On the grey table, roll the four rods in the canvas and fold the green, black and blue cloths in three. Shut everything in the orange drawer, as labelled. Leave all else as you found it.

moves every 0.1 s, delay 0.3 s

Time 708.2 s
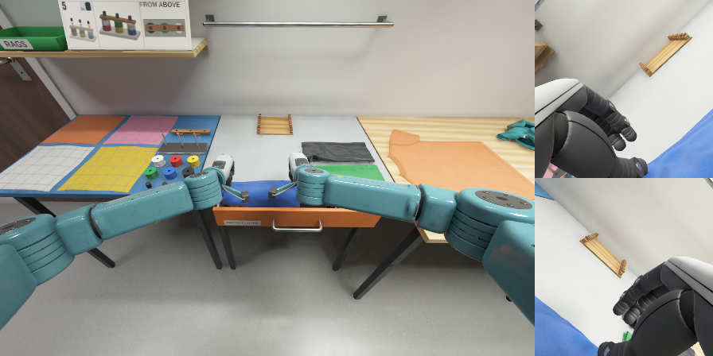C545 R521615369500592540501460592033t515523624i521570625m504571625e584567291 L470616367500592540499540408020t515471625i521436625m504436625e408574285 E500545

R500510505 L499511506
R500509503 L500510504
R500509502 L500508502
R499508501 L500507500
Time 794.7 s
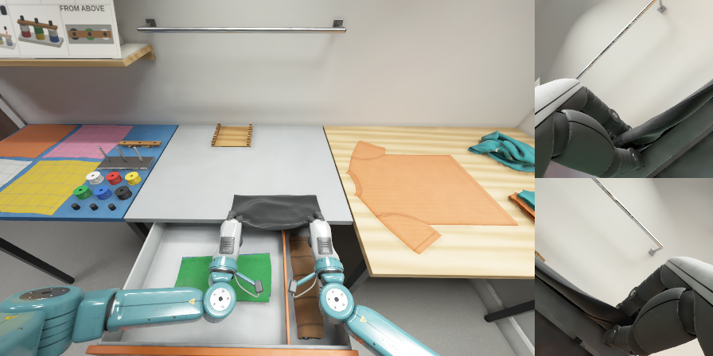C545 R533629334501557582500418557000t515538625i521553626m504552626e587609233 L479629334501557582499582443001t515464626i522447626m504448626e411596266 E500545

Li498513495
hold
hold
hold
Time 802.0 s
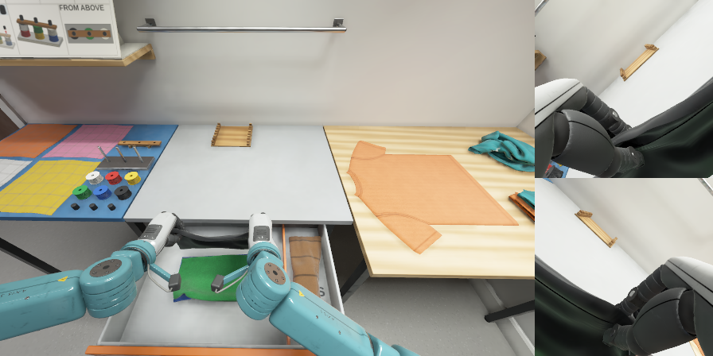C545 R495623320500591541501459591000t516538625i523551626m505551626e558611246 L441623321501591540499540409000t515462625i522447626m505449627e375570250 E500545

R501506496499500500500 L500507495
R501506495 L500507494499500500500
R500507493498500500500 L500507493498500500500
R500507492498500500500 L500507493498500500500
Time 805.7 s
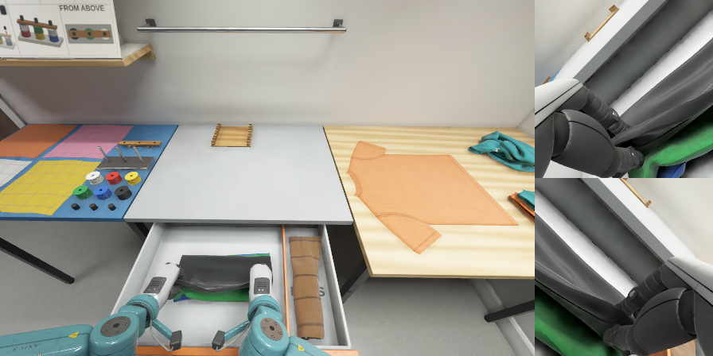C545 R495649297500597524501476597000t516538625i522551626m505551626e562614231 L441649298500597523499523403000t515462625i522447626m505449626e377577243 E500545

Rt500497500i500502499e504499514 Lt500503500i500497500m500497500
Ri500499500e509497523 L500500500499500500500m500500501
Re510495527 L500500500i500501500m500501500
Rt500498500i500502500m500502500e509494527 Lt500502500i500498500m500498500
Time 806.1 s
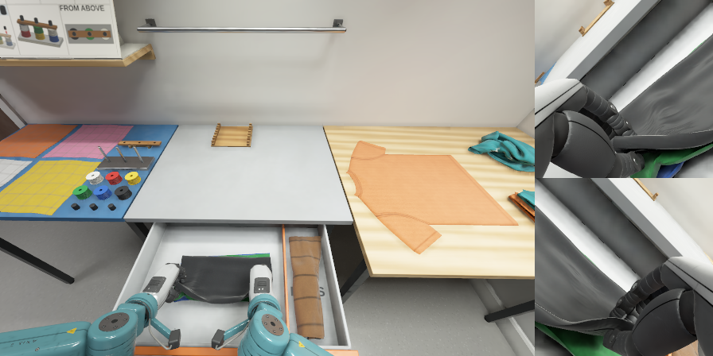C545 R495649296500598518501482598012t515534624i521562626m504560625e561614231 L441649296500598519499519402011t515466624i521440625m504440625e376576243 E500545

R500501499498500500500t500492500i500507500m500508500e506495521 L500500499499500500500t500508500i500492500m500492499
R500500498497500500500t500487500i500513500m500513500e503497513 L500500498498500500500t500513500i500487500m500486500
R500499497497500500500t500487500i500513500m500513500e501498506 L500499497497500500500t500513500i500487500m500487500
R500499497497500500500e500499502 L500499497497500500500
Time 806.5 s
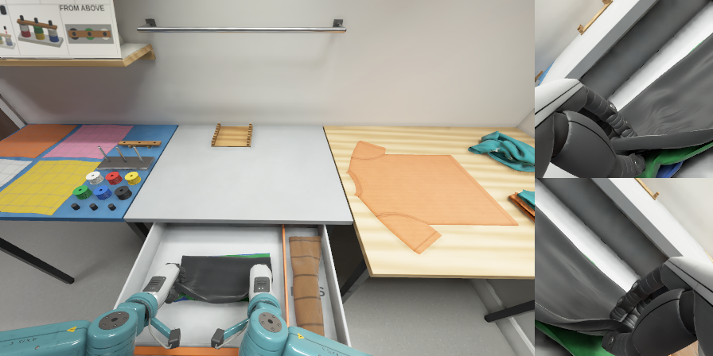C545 R495649296500598518501482598013t515533624i521561625m504561625e565612242 L441649296500598518499518402014t515468624i521439625m504439625e376576243 E500545

R500500498497500500500 L500500498497500500500
R500500498497500500500 L500500498497500500500
R500499497497500500500 L500499498497500500500
R500499497497500500500 L500499497497500500500
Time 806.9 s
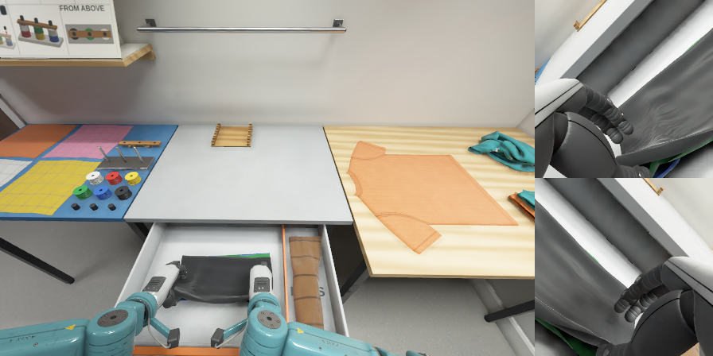C545 R495649294500599513501487599041t515519624i521575625m504575625e566611245 L441649295500599514499514401041t515481624i521425625m504425625e376575243 E500545

R500500497497500500500 L500500497497500500500
R499500497497500500500 L500500497497500500500
R499499498497500500500 L500500497497500500500
R500500498497500500500 L500500497497500500500
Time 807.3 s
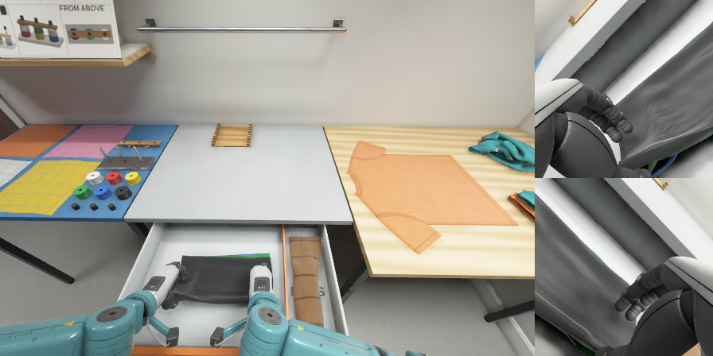C545 R495649293500600509501491600043t515518624i521576625m504576625e566611245 L441649294500600510499510400044t515482624i521424625m504424625e376574244 E500545

R500500497497500500500 L500500497497500500500
R500500496498500500500 L499500497
R500501495 L499501496499500500500
R500502495499500500500 L499502495498500500500
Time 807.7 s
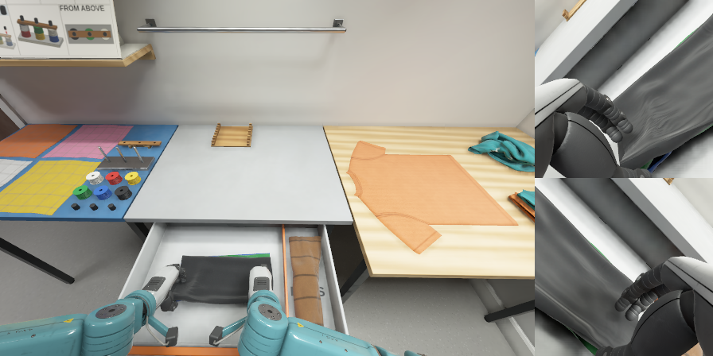C545 R495649292500600504501496600043t515518624i521576625m504576625e565611245 L441649292500600505499505400044t515482624i521424625m504424625e375574244 E500545

R500502495 L499502494
R500501495499500500500 L500501494
R500501494499500500500 L500501495499500500500
R500502495499500500500 L499502495
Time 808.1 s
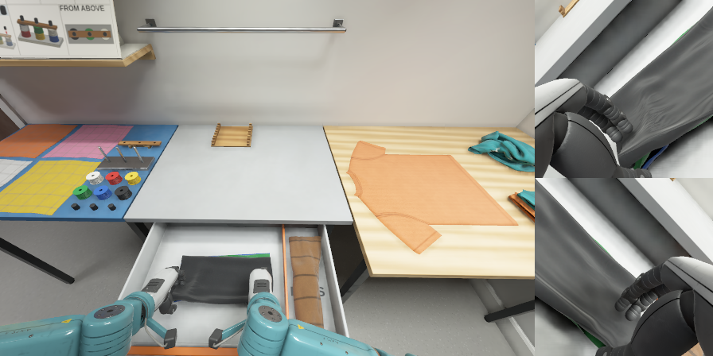C545 R495649290500600502501498600043t515518624i521576625m504576625e565612244 L441649290500600503499503400044t515482624i521424625m504424625e375573244 E500545

R500501496499500500500 L499501495499500500500
R500499496499500500500 L500499496499500500500
R500496496 L500496497
R500494497 L500493497
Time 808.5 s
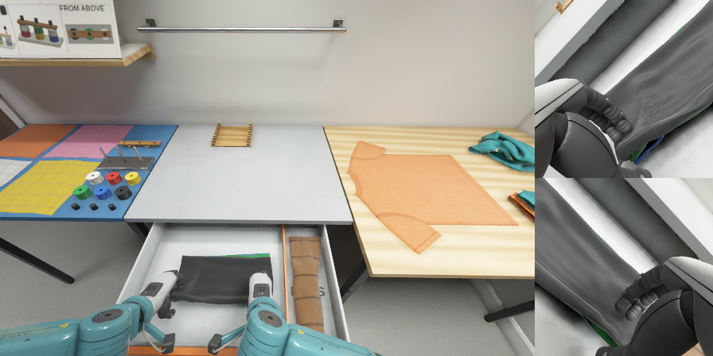C545 R495650287500600501501499600043t515518624i521576625m504576625e565612243 L440650288500600501499501400044t515482624i521424625m504424625e375573243 E500545

R501491499501500500500 L499491499501500500500
R503488502t500501500i500499500m500498500 L498488502502500500500t500498500i500501500m500501500
R505485506502500500500t500504500i500498500m500499500 L497486506502500500500t500497500
R507484509503500500500t500501500i500499500m500499500e505498509 L497484509503500500500t500499500
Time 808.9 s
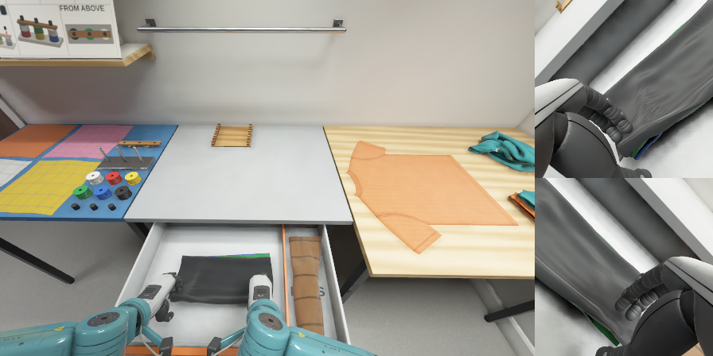C545 R495648286500600500501500600043t515518624i521576625m504576625e565612242 L440648286500600500499500400044t515482624i521424625m504424625e374572242 E500545

R509483511503500500500t500504500i500498500m500499500e507497511 L495483511503500500500t500497500i500501500m500501500
R511482513503500499500t500499500i500499500 L494482513503500500500t501492499i500505500m500503500
R512481514503500500500 L494481514503500500500t500500501i500500501m500500501
R512481514503500500500t500500501i500499500m500498500 L494481515503500500500t500501500i500500501m500501500
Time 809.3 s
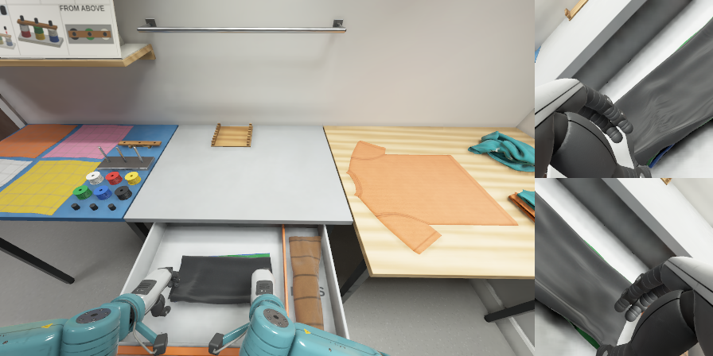C545 R497642288500600503501497600040t515520624i521575625m504575625e566612244 L439642289500600504499504400041t515480624i521425625m504425625e373569242 E500545

R514482514503500500500t500501500m500499500 L494481514503500500500i500501500m500502500
R515482514504500500500t500506499i500497499m500498499 L493482513504500500500t500496499i500504499
R517482513504500500500t500504500i500497500m500496500 L492482512504500500500t500500501m500501500
R518483512504500499500t500503500i500498500m500499500 L492482512504500500500t500500501i500501500
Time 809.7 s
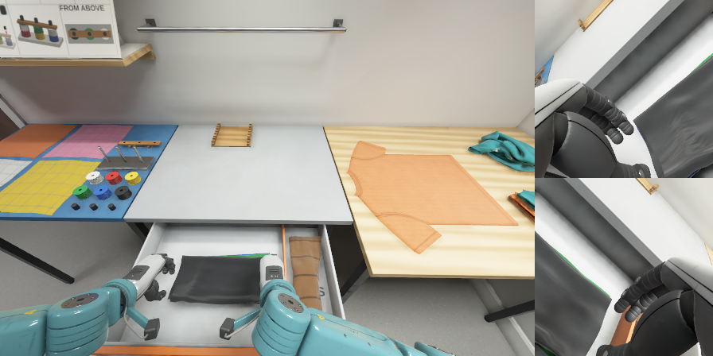C545 R502634294500600507501493600039t515520624i521574625m504574625e570610248 L437634295500600508499508400037t515478624i521426626m504426626e370564242 E500545

R519483511504501499500t500499501i500501501e516494508 L492483512504500500500t500495499i500504499m500503499
R520483511504501500500t500501500i500500501m500499500 L492483512504500500500t500499500i500499500m500501500
R521484511504500500500t500507498i500496499m500497499 L492483511504500500500t500493499i500503500m500502500
R520484511504500500500t500501500i500499500m501500500 L492484510505500500500t500501501i500498501m500500501
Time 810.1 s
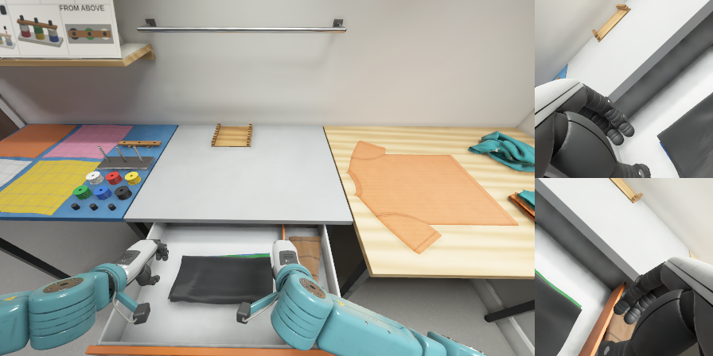C545 R509626300500599513501487599031t515524624i521571625m504571625e575608251 L433626300500599514499514401034t515478625i521429625m504428625e369559241 E500545

R514489507503500500500i500499500m500499501 L494489507t500497500i500501500m500501500
Rm500500501 Lt500503500m500501500
Rt500498500 Lt500502500
hold
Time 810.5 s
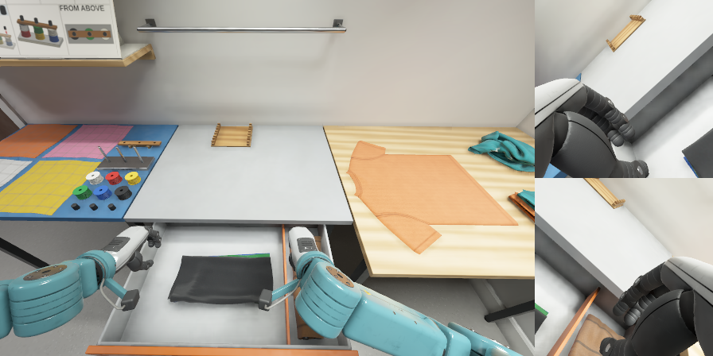C545 R518619305500598519501481598026t515528623i521569625m504569625e583605253 L430619306500598520499520402028t515473624i521431625m504430625e367554239 E500545

R500500500 L500500500
B495502500
B485504500
R499499499 B473507500
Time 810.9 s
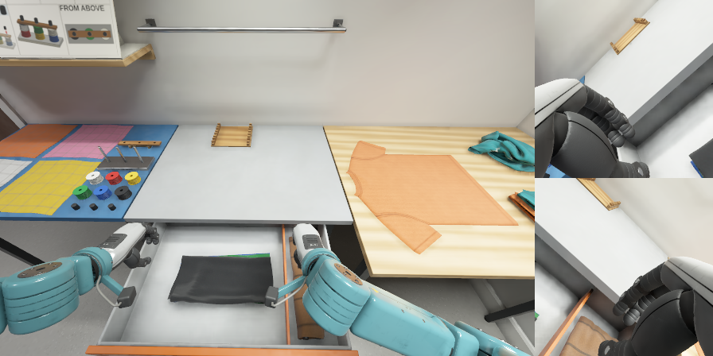C545 R519618305500598520501480598030t515524624i521570626m504570626e584605253 L429618306500598521499521402030t515475624i521431625m504430625e367553239 E500545

B461509500
B452511499
B446513499
B442514500
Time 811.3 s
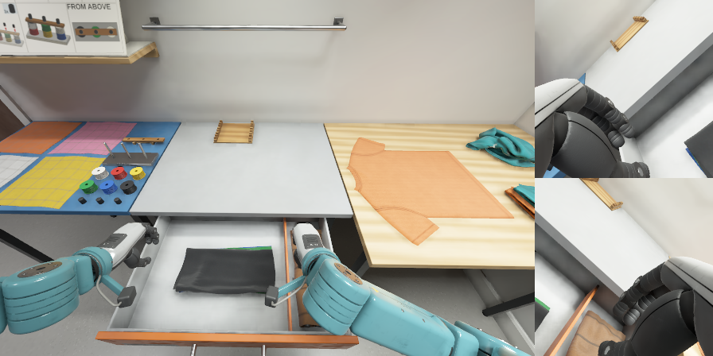C545 R519618305500598520501480598030t515524624i521570626m504570626e584605255 L429618306500598521499521402030t515475624i521431625m504430625e367553241 E500545

B440514500
B441513499
B445513499
B452511500
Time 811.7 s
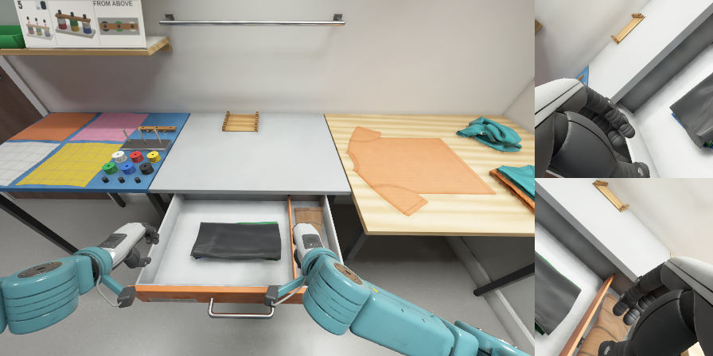C545 R519618306500598520501480598030t515524624i521570626m504570626e585605256 L429618306500598521499521402030t515475624i521431625m504430625e368553242 E500545

B461509500
B471507500
B482505500
hold
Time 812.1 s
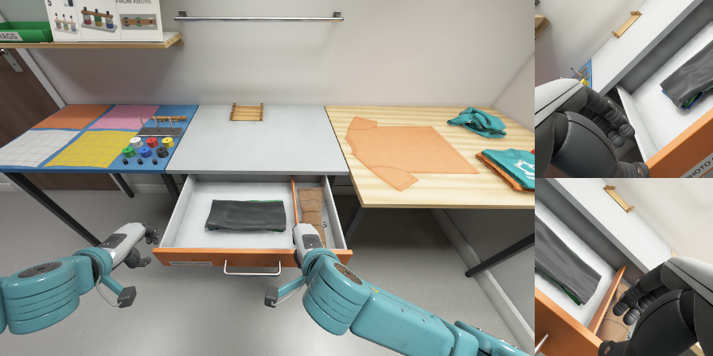C545 R519618306500598520501480598030t515524624i521570626m504570626e585605256 L429618306500598521499521402030t515475624i521431625m504430625e368553242 E500545

hold
hold
hold
hold
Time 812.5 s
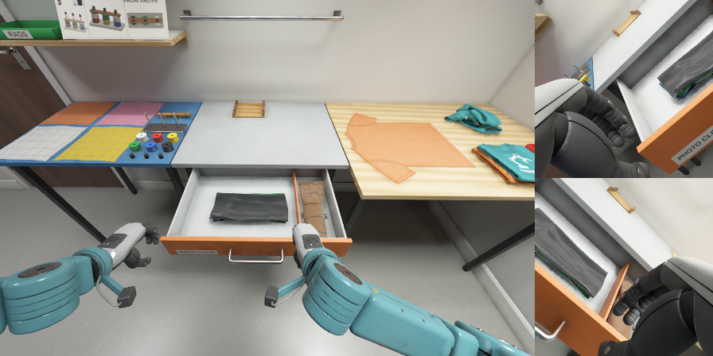C545 R519618306500598520501480598030t515524624i521570626m504570626e584605253 L429618306500598521499521402030t515475624i521431625m504430625e367553239 E500545

hold
R500501500501500500500i500499500m500499500
R501507498507500500500t500504500i500494500m500494500
R502513496513500500500
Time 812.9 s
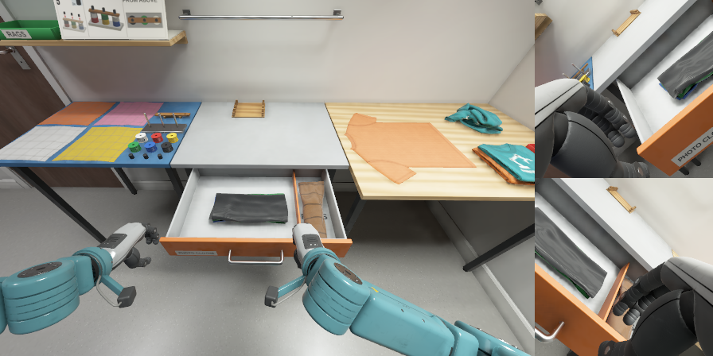C545 R519618306500598520501480598030t515524624i521570626m504570626e584605253 L429618306500598521499521402030t515475624i521431625m504430625e367553239 E500545

R503516496516500500500i500494500m500494500
R503516496517500500500t500504501i500494500m500494500
R502517495517500500500t500504501i500494500m500494500
R502517495517500500500t500504500i500494500m500494500e510499485
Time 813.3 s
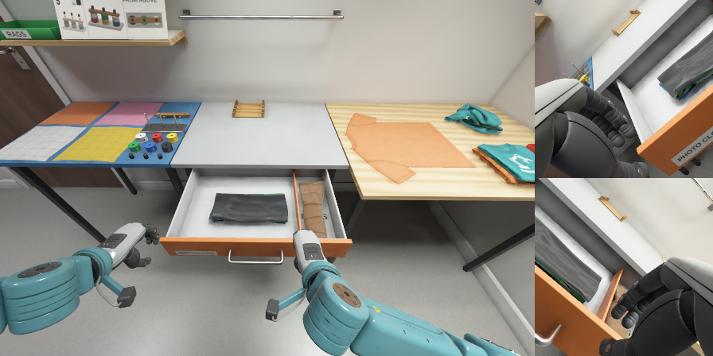C545 R520621305500595533501467594022t515527624i521564626m504564626e587605249 L429618306500598521499521402030t515475624i521431625m504430625e367553239 E500545

R502518497517500500500t500506500i500494500m500494500
R503519498517499500500t500507500i500494500m500494500
R502521498516499500500i500494499m500494499
R502521500516500500500t500507499
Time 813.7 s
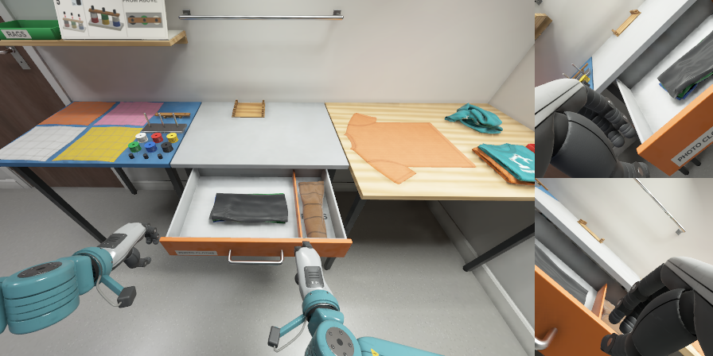C545 R521628304501583556501444583011t515531625i521558626m504557626e592605241 L429618306500598521499521402030t515475624i521431625m504430625e367553239 E500545

R501522501517500500500t500507500
R501522501517500500500t500505498i500497499m500498499
R502522501517500500500t501510497i499493498m500496499
R501522502516500500500t501509496m500497499
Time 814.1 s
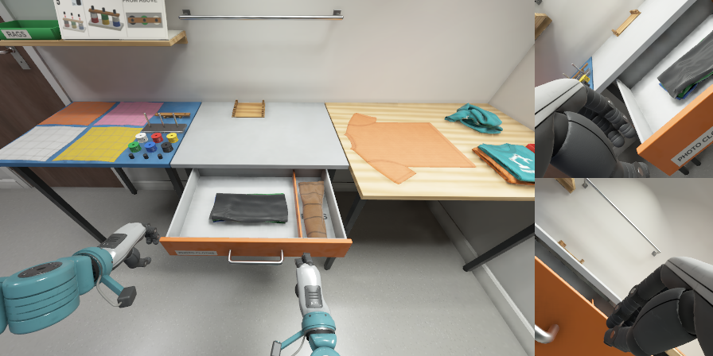C545 R522637305500567574501426567000t515539625i521551625m504551625e592606237 L429618306500598521499521402030t515475624i521431625m504430625e367553239 E500545

R501521504514500500500t500503499i500497499m500499500
R501520505512500500500i500497499
R500518506511500500500t501503499
R500516508510501500500
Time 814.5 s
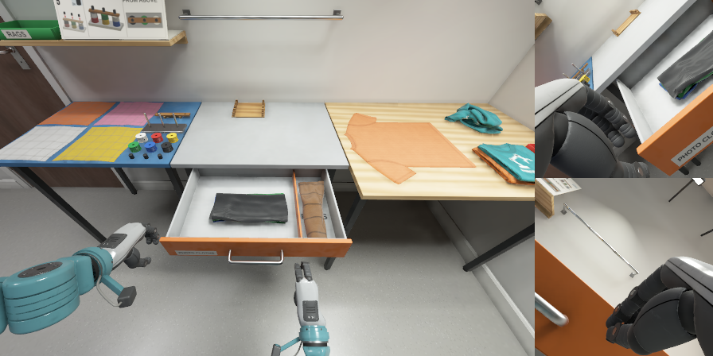C545 R522645306500546589501411546000t515542624i521551625m504549625e585609236 L429618306500598521499521402030t515475624i521431625m504430625e367553239 E500545

R501513509508501500500
R501510509505500499500
R500506508502500499500
R500504508
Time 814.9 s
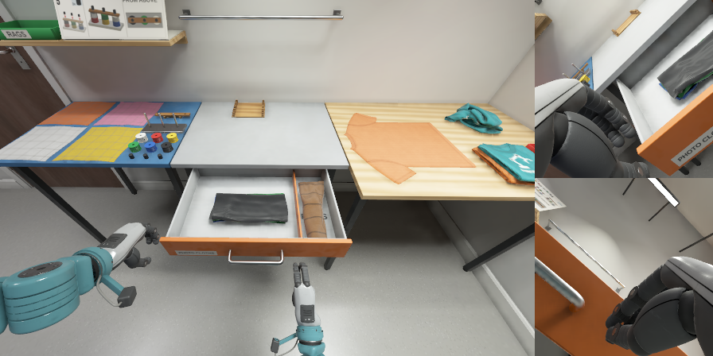C545 R522652309500531595501405531000t515541624i521551625m504549625e574612239 L429618306500598521499521402030t515475624i521431625m504430625e367553239 E500545

R500502509
R500501509
hold
hold
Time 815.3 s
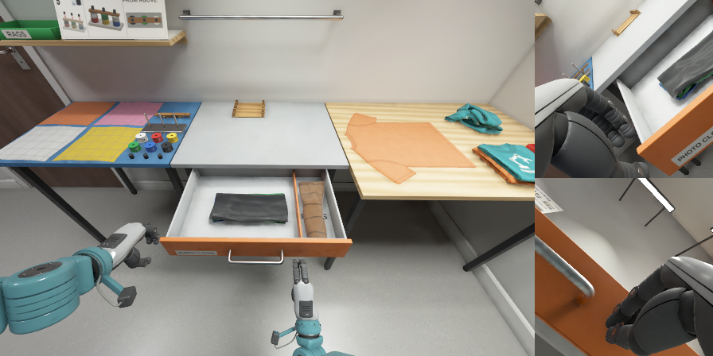C545 R523654313501527596500404527000t515541624i521551625m504549625e567612241 L429618306500598521499521402030t515475624i521431625m504430625e367553239 E500545

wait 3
Ri500498499 B501500500
hold
hold
B501500500
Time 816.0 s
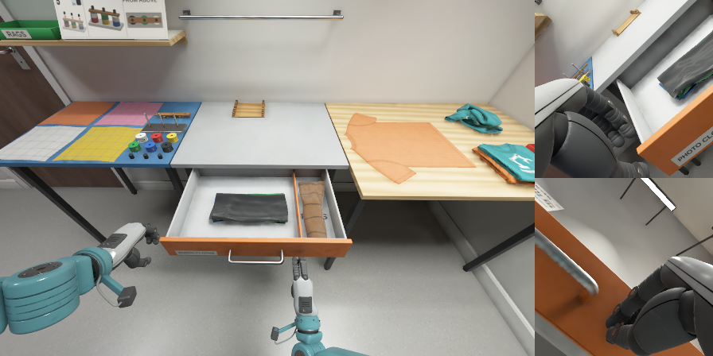C545 R523655314501528596500404528000t515541624i521551625m504549625e566612242 L429618306500598521499521402030t515475624i521431625m504430625e367553239 E500545

R500500500 B502500500
B503500500
B503500500
B503500500
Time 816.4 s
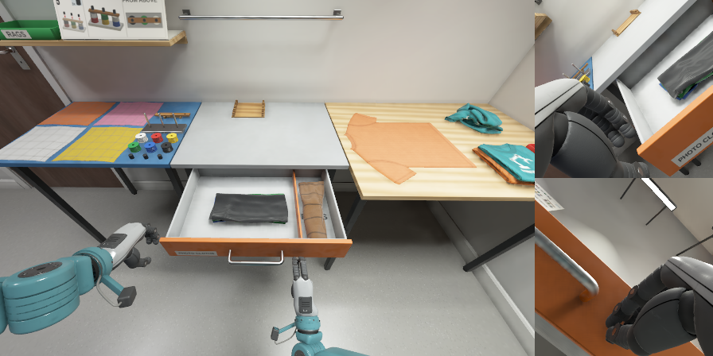C545 R523655314501528596500404528000t515541624i522551625m504549625e567612243 L429618306500598521499521402030t515475624i521431625m504430625e367553239 E500545

B503500500
Ri499497499 B503500500
B503500500
B504500500
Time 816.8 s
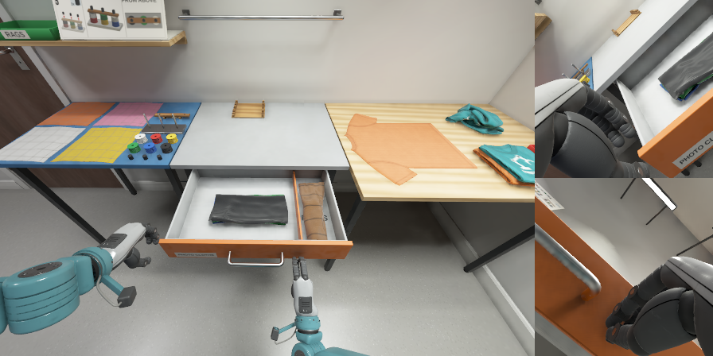C545 R523655314501528596500404528000t515541624i522551625m504549625e566612242 L429618306500598521499521402030t515475624i521431625m504430625e367553239 E500545

B505500500
B505500500
B504500500
B504500500
